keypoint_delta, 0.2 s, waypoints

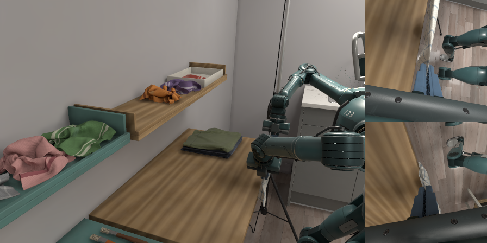R 406 561 1232, -11 96 -24, 91 0 -41, 2. L 311 569 1002, 24 82 52, 91 0 -42, 3. Base. Camera 1509, 0 33 94, 100 -1 0

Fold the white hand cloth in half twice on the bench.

R500501500504501499495501503 L500501500496500502504500498
